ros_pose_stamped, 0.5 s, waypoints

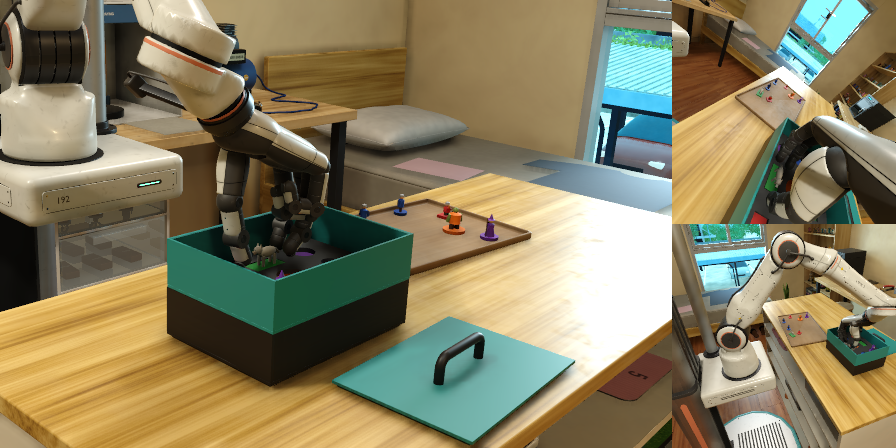R 590 -8 957, 0 4 -100, -1 100 4, 49, tips 21 29 177, 34 101 178, 9 99 178, -14 57 90, -31 57 80. Base. Camera 1320 -712 1314, -63 72 -31, 74 67 6
pose: {position: {x: 0.5904, y: -0.0084, z: 0.9567}, orientation: {x: -0.003, y: 1.000, z: 0.020, w: 0.002}}
gripper: {position: 0.0494}
thumb: {thumb_x: 0.0209, thumb_y: 0.0292, thumb_z: 0.1766}
index: {index_x: 0.0342, index_y: 0.1007, index_z: 0.1780}
middle: {middle_x: 0.0086, middle_y: 0.0992, middle_z: 0.1781}
ring: {ring_x: -0.0136, ring_y: 0.0575, ring_z: 0.0896}
little: {little_x: -0.0306, little_y: 0.0570, little_z: 0.0803}
base: {forward: 0.0000, left: 0.0000, turn_left: 0.000}

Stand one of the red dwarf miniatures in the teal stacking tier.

pose: {position: {x: 0.5741, y: 0.0321, z: 1.0197}, orientation: {x: -0.016, y: 1.000, z: 0.024, w: 0.002}}
gripper: {position: 0.0459}
thumb: {thumb_x: 0.0214, thumb_y: 0.0329, thumb_z: 0.1765}
index: {index_x: 0.0342, index_y: 0.1003, index_z: 0.1778}
middle: {middle_x: 0.0086, middle_y: 0.1000, middle_z: 0.1781}
ring: {ring_x: -0.0136, ring_y: 0.0565, ring_z: 0.0938}
little: {little_x: -0.0298, little_y: 0.0560, little_z: 0.0831}
base: {forward: 0.0001, left: 0.0001, turn_left: 0.000}
